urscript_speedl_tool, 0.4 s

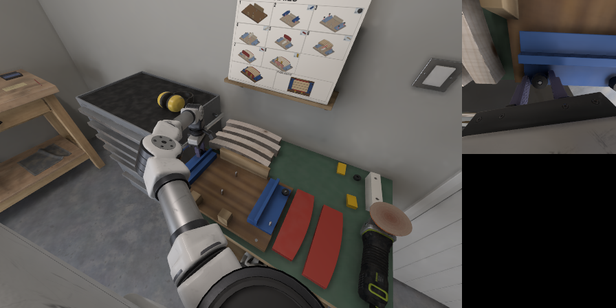R -149 620 638, 0 100 0, -29 0 -96, 38. Base. Head 22 45. Camera 662, 0 71 71, 100 0 0

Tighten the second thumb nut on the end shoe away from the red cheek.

speedl(in_tool([0.000, 0.000, 0.000, 0.00, 0.00, 0.00]), a=5)
rq_move(213)
set_base([0.000, 0.000, 0.000])
set_head([0.00, 0.00])
